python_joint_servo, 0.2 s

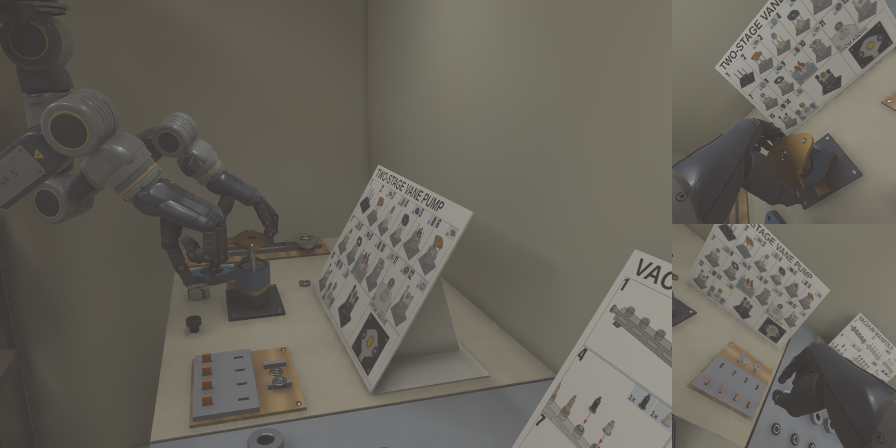R joints 17 -11 4 133 14 -87 -17, 352 -256 1050, 0 0 -100, 100 0 0, 3, tips 15 34 125, 16 59 125, 6 44 74, -10 41 66, -21 39 60. L joints -3 3 -25 109 -17 -79 23, 431 87 993, 0 6 -100, -100 3 0, 80, tips 16 -1 125, 22 -96 126, 4 -97 125, -12 -92 122, -27 -92 108. Torso joints 751. Base. Camera 383 -959 1308, 21 94 -27, 97 -22 -2
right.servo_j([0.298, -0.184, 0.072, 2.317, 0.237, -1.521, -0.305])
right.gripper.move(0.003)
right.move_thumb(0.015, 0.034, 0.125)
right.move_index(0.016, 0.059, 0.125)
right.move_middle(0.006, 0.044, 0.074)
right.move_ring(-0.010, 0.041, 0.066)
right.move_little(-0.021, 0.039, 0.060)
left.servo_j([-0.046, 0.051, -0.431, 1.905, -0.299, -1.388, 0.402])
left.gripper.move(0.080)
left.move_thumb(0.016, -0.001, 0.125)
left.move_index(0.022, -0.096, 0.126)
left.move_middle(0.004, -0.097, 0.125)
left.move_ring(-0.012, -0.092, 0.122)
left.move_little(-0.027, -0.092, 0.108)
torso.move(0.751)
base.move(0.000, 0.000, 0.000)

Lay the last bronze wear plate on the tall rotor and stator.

right.servo_j([0.298, -0.186, 0.073, 2.318, 0.238, -1.520, -0.306])
right.move_thumb(0.014, 0.033, 0.125)
right.move_little(-0.021, 0.039, 0.059)
left.servo_j([-0.046, 0.052, -0.431, 1.910, -0.299, -1.389, 0.401])
left.gripper.move(0.066)
left.move_thumb(0.018, -0.047, 0.118)
left.move_index(0.020, -0.069, 0.126)
left.move_middle(0.005, -0.081, 0.124)
left.move_little(-0.027, -0.094, 0.108)
